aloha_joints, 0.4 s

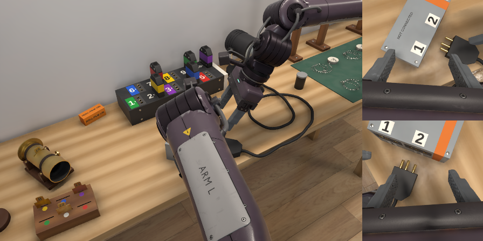R joints 4 61 -16 118 -62 -33 -94, 459 -270 87, 44 16 -89, 36 -93 1, 77. L joints 62 11 -79 77 -50 -18 -114, 514 -162 96, 19 -57 -80, -95 -31 -1, 82. Torso joints 685. Camera 389 320 600, 23 -71 -67, -96 -27 -5
[1.089, 0.184, -1.378, 1.350, -0.880, -0.307, -1.986, 0.75, 0.062, 1.072, -0.271, 2.062, -1.085, -0.582, -1.649, 0.70, 0.685]

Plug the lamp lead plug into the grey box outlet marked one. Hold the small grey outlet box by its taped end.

[0.996, 0.209, -1.382, 1.543, -0.806, -0.631, -1.712, 0.72, 0.224, 1.083, -0.306, 1.891, -1.209, -0.353, -1.944, 0.75, 0.685]
